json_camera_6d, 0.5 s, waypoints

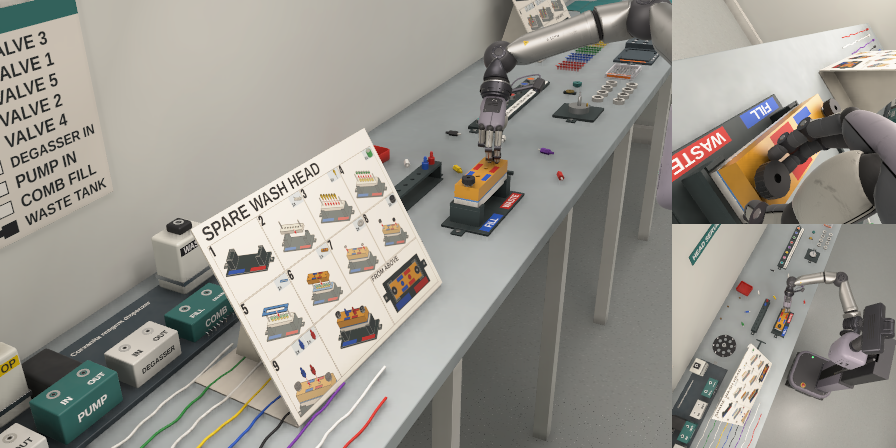R 332 -147 1598, 5 89 46, -34 45 -83, 33, tips 13 17 104, 20 62 105, 5 62 105, -8 34 55. Base. Camera 711, -5 -89 -45
{"arm": {"position": [0.332, -0.147, 1.598], "rotation": [0.938, 0.113, -0.328, -0.343, 0.448, -0.826], "gripper": 0.033, "thumb": [0.013, 0.017, 0.104], "index": [0.020, 0.062, 0.105], "middle": [0.005, 0.062, 0.105], "ring": [-0.008, 0.034, 0.055]}, "base": [0.000, 0.000, 0.000]}

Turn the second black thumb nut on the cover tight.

{"arm": {"position": [0.330, -0.147, 1.598], "rotation": [0.836, -0.286, 0.468, 0.546, 0.351, -0.760], "gripper": 0.032, "thumb": [0.012, 0.017, 0.104], "index": [0.020, 0.061, 0.105], "middle": [0.005, 0.062, 0.105], "ring": [-0.008, 0.034, 0.055]}, "base": [0.000, -0.001, 0.000]}
